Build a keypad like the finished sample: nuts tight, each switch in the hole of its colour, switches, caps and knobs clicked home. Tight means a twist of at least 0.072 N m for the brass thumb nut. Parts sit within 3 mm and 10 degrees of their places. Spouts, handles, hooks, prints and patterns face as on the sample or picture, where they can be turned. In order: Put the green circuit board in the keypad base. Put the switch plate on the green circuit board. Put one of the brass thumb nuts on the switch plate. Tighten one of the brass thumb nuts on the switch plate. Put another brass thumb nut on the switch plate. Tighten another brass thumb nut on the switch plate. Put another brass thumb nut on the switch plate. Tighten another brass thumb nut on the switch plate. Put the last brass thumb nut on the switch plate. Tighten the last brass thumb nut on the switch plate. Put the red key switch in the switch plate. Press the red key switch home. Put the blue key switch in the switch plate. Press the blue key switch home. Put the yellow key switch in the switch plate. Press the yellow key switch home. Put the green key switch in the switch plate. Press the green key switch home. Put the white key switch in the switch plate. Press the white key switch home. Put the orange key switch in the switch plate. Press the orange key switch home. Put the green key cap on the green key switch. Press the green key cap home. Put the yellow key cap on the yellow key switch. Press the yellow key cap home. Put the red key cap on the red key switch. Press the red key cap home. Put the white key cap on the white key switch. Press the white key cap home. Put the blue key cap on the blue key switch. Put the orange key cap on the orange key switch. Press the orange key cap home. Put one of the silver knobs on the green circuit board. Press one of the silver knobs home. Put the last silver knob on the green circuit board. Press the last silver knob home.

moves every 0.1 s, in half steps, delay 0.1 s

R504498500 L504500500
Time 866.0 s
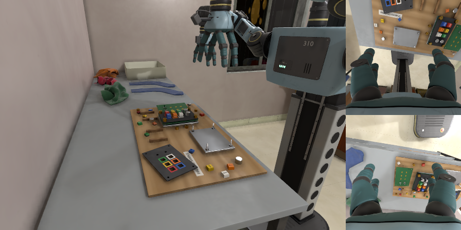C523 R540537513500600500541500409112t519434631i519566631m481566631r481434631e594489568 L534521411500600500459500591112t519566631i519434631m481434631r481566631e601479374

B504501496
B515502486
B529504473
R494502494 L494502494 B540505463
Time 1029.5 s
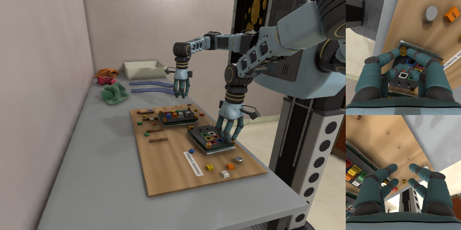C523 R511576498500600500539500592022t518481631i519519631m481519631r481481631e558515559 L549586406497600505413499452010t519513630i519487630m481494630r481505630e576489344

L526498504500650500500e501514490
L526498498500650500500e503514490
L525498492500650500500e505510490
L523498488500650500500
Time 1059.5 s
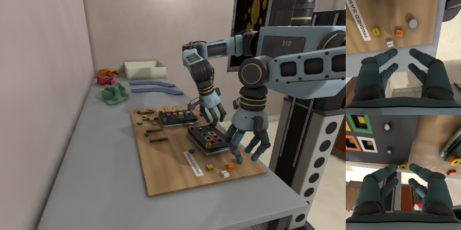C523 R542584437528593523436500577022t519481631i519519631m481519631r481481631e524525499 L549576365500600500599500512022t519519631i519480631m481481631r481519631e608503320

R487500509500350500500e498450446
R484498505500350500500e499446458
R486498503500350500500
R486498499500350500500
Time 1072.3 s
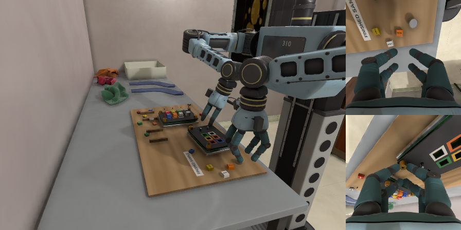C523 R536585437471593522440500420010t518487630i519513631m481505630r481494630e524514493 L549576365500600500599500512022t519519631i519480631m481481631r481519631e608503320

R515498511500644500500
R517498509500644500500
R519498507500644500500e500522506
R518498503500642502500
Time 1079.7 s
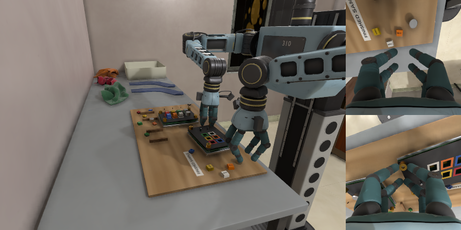C523 R535586435494600500501500400014t518485631i519515631m481507631r481493632e524515508 L549576365500600500599500512022t519519631i519480631m481481631r481519631e608503320

Rt500520490i500471484m500475483r500526483
Rt500526485i500463475m500467474r500533474
Rt500524486i500464476
R502498502500502500500m500469476
R502498506500522500500
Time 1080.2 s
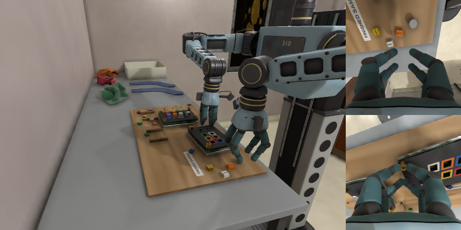C523 R535586435494600500501500400008t518488630i519512631m481505630r481495630e524515508 L549576365500600500599500512022t519519631i519480631m481481631r481519631e608503320

R503498510500554500500
R503498516500590500500
R507498520500618500500
R512498521500634500500
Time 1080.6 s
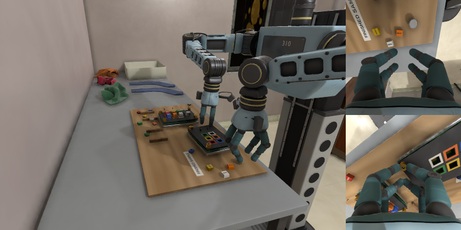C523 R535586437494600502460500408008t518488630i519512631m481505630r481495630e524516509 L549576365500600500599500512022t519519631i519480631m481481631r481519631e608503320

R515498519500640500500
R519498517500642500500
R521498512500644500500
R523498508500644500500e500506504
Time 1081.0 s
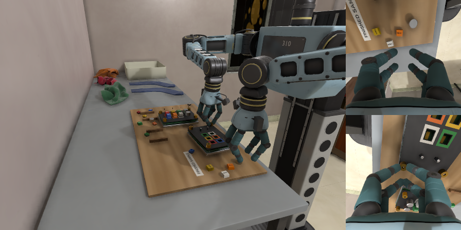C523 R538586439498600505406500465008t518488630i519512631m481505630r481495630e524519510 L549576365500600500599500512022t519519631i519480631m481481631r481519631e608503320

R524498504500644500500
R524498500500642500500
R524498496500642500500
R522498492500644500500
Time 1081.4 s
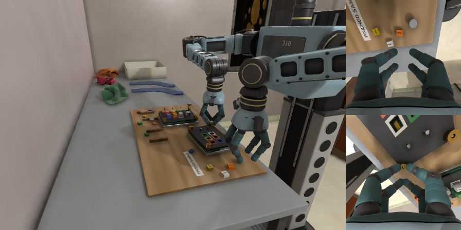C523 R542586439503600505411500545008t518488630i519512631m481505630r481495630e524520510 L549576365500600500599500512022t519519631i519480631m481481631r481519631e608503320

R519498489500644500500
R515498487500634500500
R511498487500618500500
R507498489500596500500
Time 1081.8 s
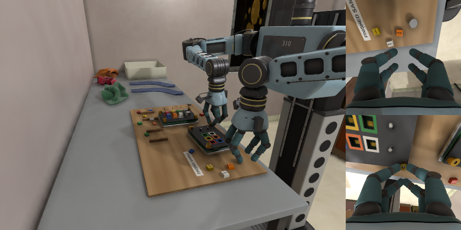C523 R544586436506600502467500594008t518488630i519512631m481505630r481495630e525523510 L549577365500600500599500512022t519519631i519480631m481481631r481519631e608503320

R503498492500576500500
R504498494500560500500
R502498494500554502500
R502498494498550502500
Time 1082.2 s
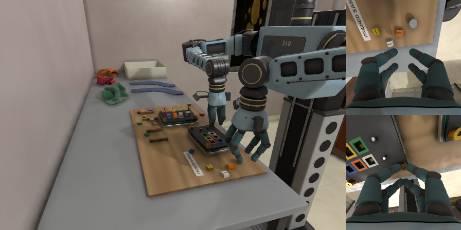C523 R544586435506600500506499600008t518488630i519512631m481505630r481495630e525524509 L549576365500600500599500512022t519519631i519480631m481481631r481519631e608503320

R500498494498550502500
R500498496498542500500
Rt501523488i500464475
R502498500500512500500
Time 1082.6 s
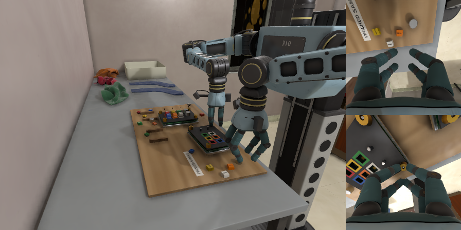C523 R544586433506600498530500595008t518488630i519512631m481505630r481495630e525525509 L549576365500600500599500512022t519519631i519480631m481481631r481519631e608503320

R502498502
hold
hold
R502498500500516500500
R500498498500528500500e500498496
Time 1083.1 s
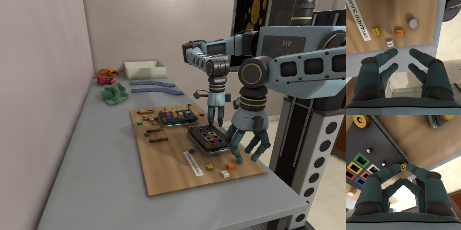C523 R544586433506600498532500595008t518488630i519512631m481505630r481495630e525525509 L549576365500600500599500512022t519519631i519480631m481481631r481519631e608503320

R500498498500526500500
hold
R502498502
hold
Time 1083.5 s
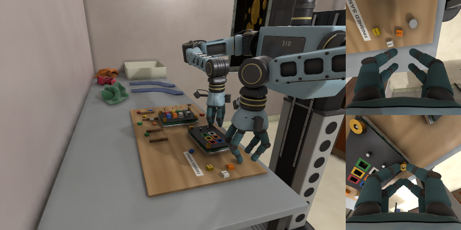C523 R544586433506600498543499590008t518488630i519512631m481505630r481495630e525525509 L549576365500600500599500512022t519519631i519480631m481481631r481519631e608503320

hold
Rt500518491i500471483m500475483r500525483
Rt500506498i500489496m500491496r500509496
Rt500499500i500501500m500501500r500499500
Rt500497500i500503500m500503500r500497500
Rt500496500i500505500m500505500r500495500
Rt501494500i500507500m500510500r500490500
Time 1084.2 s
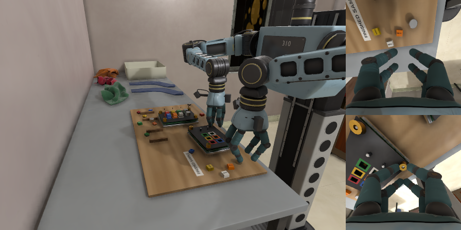C523 R544586433506600498543500590014t518485631i519515631m481508630r481492630e525525509 L549576365500600500599500512022t519519631i519480631m481481631r481519631e608503320

Ri500504500m500510500r500490500
Rt500499501m500508501
Rr500496501
Rt500501500
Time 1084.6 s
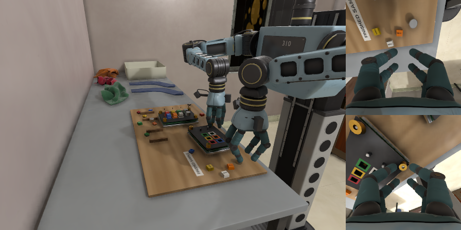C523 R544586433506600498543500590022t518481631i519519631m481518631r481482631e525525509 L549576365500600500599500512022t519519631i519480631m481481631r481519631e608503320

hold
Rm500501500r500499500
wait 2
R490484507500504500500i500499500 L497496492500486500500i500501500
R477470514500506500500 L491492481500468500500
R446464532500512500500 L481490463500442500500
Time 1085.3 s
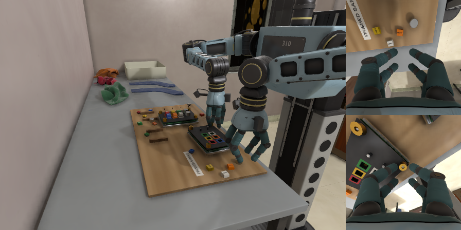C523 R543584434506600498545499589021t519481631i519519631m481519631r481481631e525524510 L548576363500600500598500519022t519519631i519481631m481481631r481519631e609503320

R415468548498518500500 L472492450500418500500
R384476565498524500500 L465494436500398500500
R365484576500528500500 L461496427500386500500e500498500
R356490581500528500500 L460498423500382500500e494496502
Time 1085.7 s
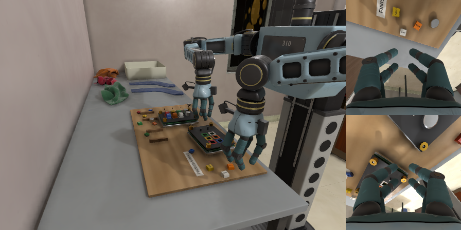C523 R526580443506600496555500583021t519481631i519518631m481519631r481481631e527521521 L543575354500600501575499566022t519519631i519481631m481481631r481519631e609504320

R354494583500528500500 L460498421498382500500e490494503
R352496585500528502500 L463500427498390500500e488498503
R352498585500530502500 L467500436498402500500e486500503
R352500585500530502500 L474502452498422500500e488500503
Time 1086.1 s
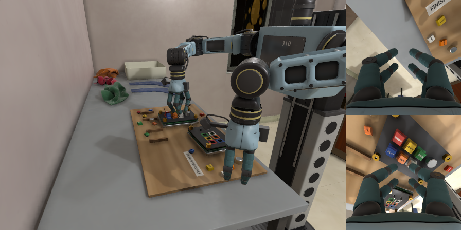C523 R501579456506600495568500573021t519481631i519518631m481519631r481481631e530520529 L536575341500600501521499598022t519519631i519481631m481481631r481519631e608503320

R352502583500530502500 L481504463498444502500e488500503
R352506583502530502500 L490506479498466502500e490498503
R356512581502528502500 L497506490
R369520574500526502500 L500504498
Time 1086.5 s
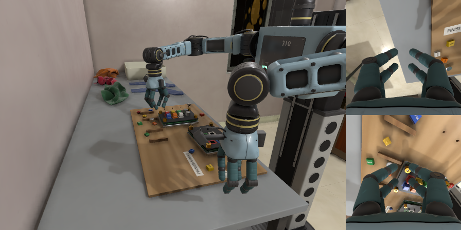C523 R477580470506600494579499561021t519481631i519518631m481519631r481481631e529520526 L533576336500600501495499600022t519519631i519481631m481481631r481519631e607503320

R390528562500522504500
R421536546500518504500
R450540530502514504500
R475534514
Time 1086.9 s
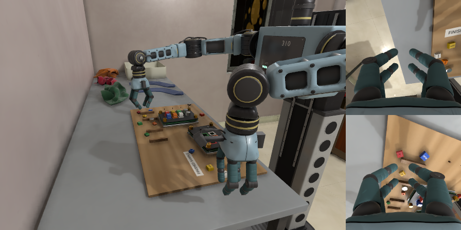C523 R461585479505600493586499551021t519481631i519518631m481519631r481481631e527522519 L533577336500600500495500600022t519519631i519481631m481481631r481519631e607503320

R490522505
hold
R502504500
R502502500
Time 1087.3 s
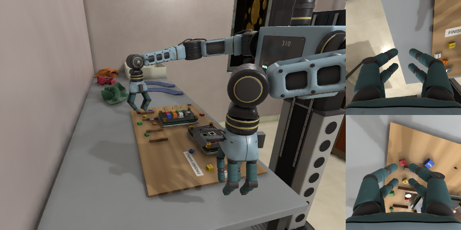C523 R460588480504600494587500550021t519481631i519518631m481519631r481481631e526523517 L533577336500600500495500600022t519519631i519481631m481481631r481519631e607503320

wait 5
R504498500
hold
hold
hold
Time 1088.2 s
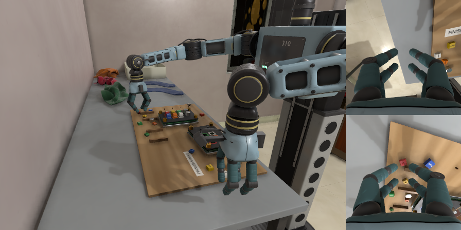C523 R460588480503600494587500550021t519481631i519518631m481519631r481481631e526523517 L533577336500600500495500600022t519519631i519481631m481481631r481519631e607503320

R502496502496496498500
R502492502490490495500
R504488504485486491500
R504488504483482489500
R504492504483482489500
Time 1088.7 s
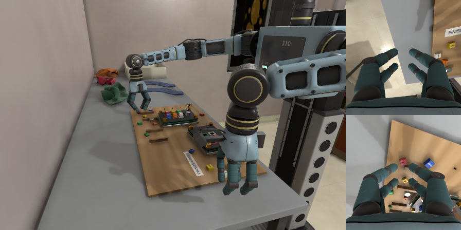C523 R460587480507599489584500555021t519481631i519518631m481519631r481481631e526524516 L533577336500600500495500600022t519519631i519481631m481481631r481519631e607503320

R502498502485486491500
R502502502492492495500
R502506502
hold
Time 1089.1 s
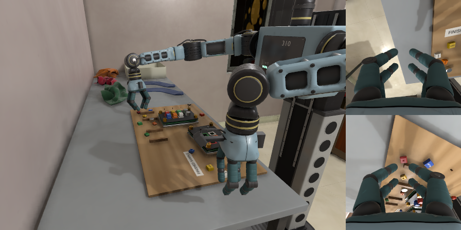C523 R460587480513598483579500561021t519481631i519518631m481519631r481481631e526524513 L533577336500600500495500600022t519519631i519481631m481481631r481519631e607503320

hold
R504500502500500500500
hold
hold
R500496500500518500500
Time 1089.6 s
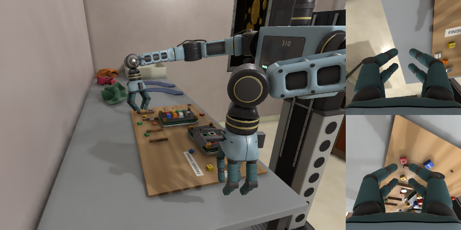C523 R460588480513598483579500561021t519481631i519518631m481519631r481481631e526525513 L533577336500600500495500600022t519519631i519481631m481481631r481519631e607503320

R498494498502540502500
R494494496504570502500
R492492497504592502500
R490492499506614502500
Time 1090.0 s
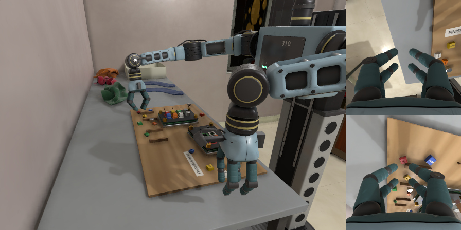C523 R459587479507598481595500532021t519481631i519518631m481519631r481481631e526524517 L533577336500600500495500600022t519519631i519481631m481481631r481519631e607503320

R486490499506628502500
R486490501506636500500
R484490505506638498500
R485490509506638496500
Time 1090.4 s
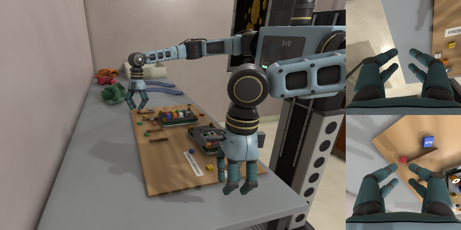C523 R456586479493599485592500460021t519481631i519518631m481519631r481481631e528523522 L533577336500600500495500600022t519519631i519481631m481481631r481519631e607503320

R487492513506638496500
R489496517506640496500
R491502519504640494500e492488477
R495506520502638494500e492494475
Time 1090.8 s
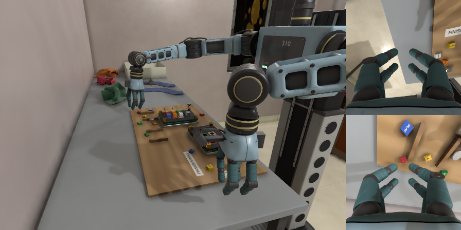C523 R453585482489599496535500406021t519481631i519518631m481519631r481481631e527522520 L533577336500600500495500600022t519519631i519481631m481481631r481519631e607503320

R500508522502634494500
R503506520500624494500
R505506518500610494500
R507506514498588496500
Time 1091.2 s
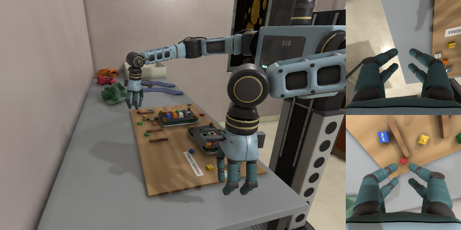C523 R453587485492600503464500407021t519481631i519518631m481519631r481481631e526522517 L533577336500600500495500600022t519519631i519481631m481481631r481519631e607503320

R507508510500566498500
R506508506500540498500
R504508504
hold
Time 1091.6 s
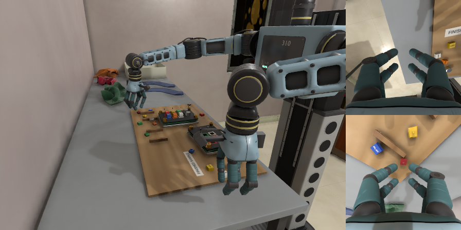C523 R454588487495600504439500421021t519481631i519518631m481519631r481481631e526522516 L533577336500600500495500600022t519519631i519481631m481481631r481519631e607503320

hold
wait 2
R504506500500502502500
R504514500500504502500
R504520500
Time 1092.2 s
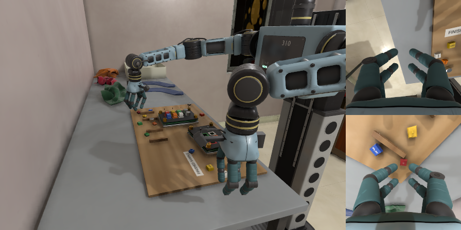C523 R454589487494600505438500422021t519481631i519518631m481519631r481481631e526523516 L533577336500600500495500600022t519519631i519481631m481481631r481519631e607503320

R502520502
R502516502
R502512502
hold
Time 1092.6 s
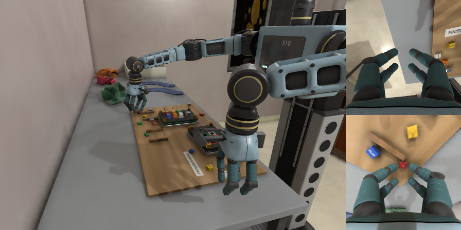C523 R454592487494600505437500422021t519481631i519518631m481519631r481481631e526524516 L533577336500600500495500600022t519519631i519481631m481481631r481519631e607503320

hold
hold
hold
Rt500505500i500495500m500495500r500505500
hold
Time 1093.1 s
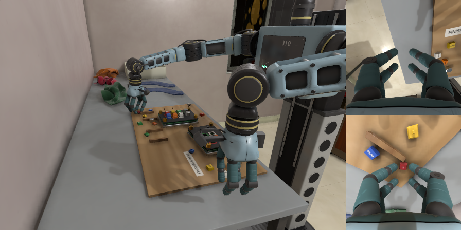C523 R454593487494600505437500422019t519482631i519518631m481518631r481482631e526524515 L533577336500600500495500600022t519519631i519481631m481481631r481519631e607503320

Rt500505500m500495500r500505500
Rt500505500i500495500m500495500r500505500
Rt500499500i500501500m500495500r500505500
Rt500499500m500495500r500505500
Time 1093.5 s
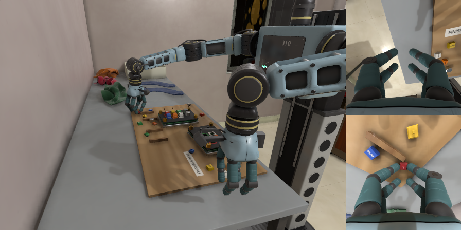C523 R454593487494600505437500422013t519486631i519515632m481512631r481488631e526524515 L533577336500600500495500600022t519519631i519481631m481481631r481519631e607503320

Rm500495500r500505500
Rm500495500r500505500
Ri500499500m500495500r500505500
Rt500504499i500495499m500497499r500503499
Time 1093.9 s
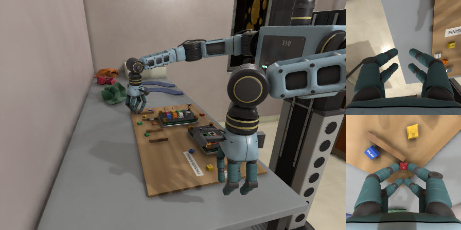C523 R454593487494600505437500422015t519485631i519516631m481507631r481493631e526524515 L533577336500600500495500600022t519519631i519481631m481481631r481519631e607503320

Rt500505498i500494498m500496497r500504497
Ri500494498r500505497
Rt500504499m500496498
hold
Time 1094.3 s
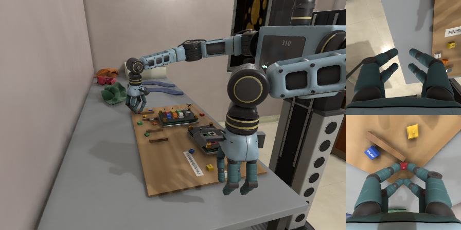C523 R454593487494600505437500422011t519487631i519514631m481507630r481494630e526524515 L533577336500600500495500600022t519519631i519481631m481481631r481519631e607503320

hold
R504480500500498500500t500503499i500494498
R504458498500490500500
R509434487500464500500
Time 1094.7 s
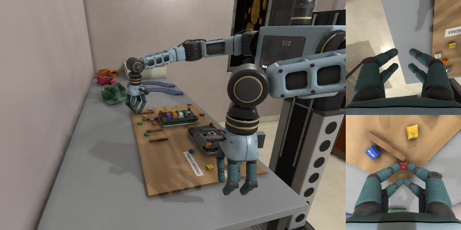C523 R454590486494600505438500421011t519487631i519514631m481507630r481494630e526523516 L533577336500600500495500600022t519519631i519481631m481481631r481519631e607503320

R514422475498436500500
R531424454500410500500
R547436434500396500500
R566460417500388498500
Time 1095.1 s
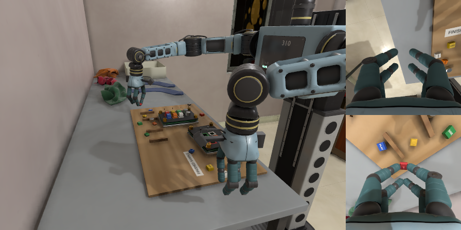C523 R458579480492600502477500403011t519487631i519514631m481507630r481494630e527518520 L533577336500600500495500600022t519519631i519481631m481481631r481519631e607503320

R575478408500386498500
R583492406500384498500
R587498403500384500500
R591500405500384498500e497498488
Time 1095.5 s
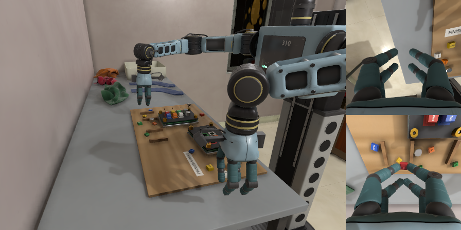C523 R470576464493600497541501409011t519487631i519514631m481507630r481494630e527518521 L533577336500600500495500600022t519519631i519481631m481481631r481519631e607503320

R593500405498384498500e495494482
R596500409498384498500e492496475
R598500411500384498500e492500469
R598498413500384498500
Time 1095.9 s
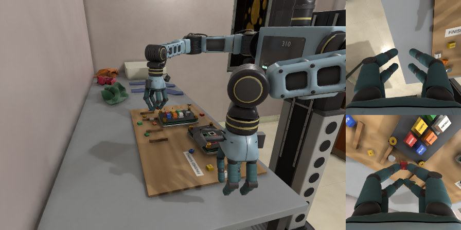C523 R485576448496600494589501454011t519487631i519514631m481507630r481494630e526517518 L533577336500600500495500600022t519519631i519481631m481481631r481519631e607503320

R600500416500386498500
R598498419498386498500
R599500423498386500500
R597498427498384500500
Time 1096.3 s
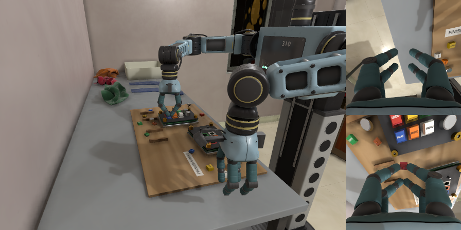C523 R501576434501600493598500518011t519487631i519514631m481507630r481494630e524518511 L533577336500600500495500600022t519519631i519481631m481481631r481519631e607503320

R597500429500384500500
R595500431500384498500
R593502433500386498500
R590502435498386498500
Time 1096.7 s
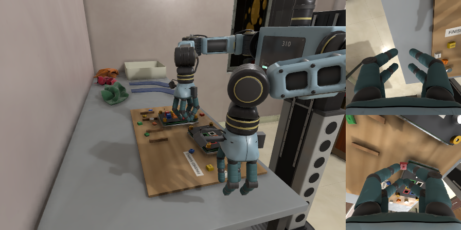C523 R517576422505600496566500575011t519487631i519514631m481507630r481494630e523518500 L533577336500600500495500600022t519519631i519481631m481481631r481519631e607503321

R588504439498386500500
R584508440498386500500
R582512442498388500500
R570516447500396498500
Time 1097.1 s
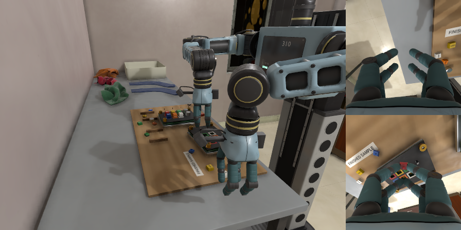C523 R531577411507600500506500600011t519487631i519514631m481507630r481494630e525519488 L533577336500600500495500600022t519519631i519481631m481481631r481519631e607503321

R561522455500408498500
R542526469500428500500
R527530482498446500500
R514526493498468500500
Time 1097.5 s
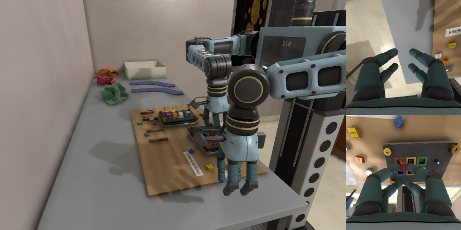C523 R539582405506600503461499592011t519487631i519514631m481507630r481494630e527521479 L533577336500600500495500600022t519519631i519481631m481481631r481519631e607503321

R506520500
R504512502
R502508502
R502506502
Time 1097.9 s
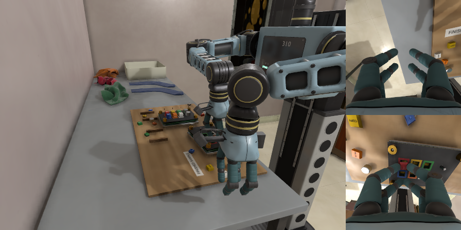C523 R540584404506600503455500589011t519487631i519514631m481507630r481494630e527522478 L533577336500600500495500600022t519519631i519481631m481481631r481519631e607503321

hold
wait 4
R500498504
hold
R498500504
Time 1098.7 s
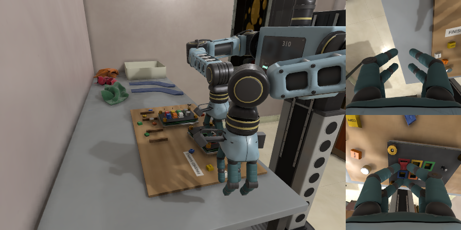C523 R540585404506600503455500589011t519487631i519514631m481507630r481494630e527523478 L533577336500600500495500600022t519519631i519481631m481481631r481519631e607503321

hold
hold
hold
R502500502500504500500
R504500502500506500500
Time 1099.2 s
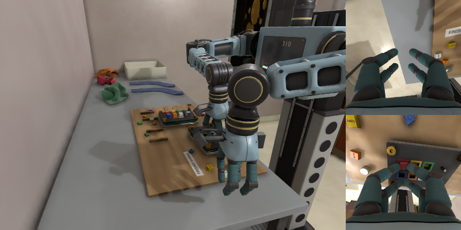C523 R539585404506600503455500589011t519487631i519514631m481507630r481494630e527523479 L533577336500600500495500600022t519519631i519481631m481481631r481519631e607503321

hold
R502502502
hold
R500504502
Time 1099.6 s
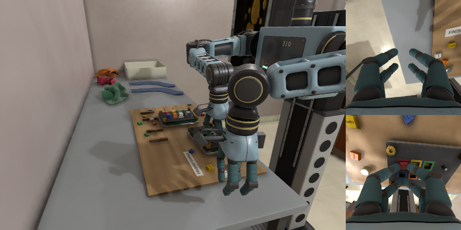C523 R539586404506600503457500591011t519487631i519514631m481507630r481494630e527523478 L533577336500600500495500600022t519519631i519481631m481481631r481519631e607503321

hold
hold
hold
R502494502
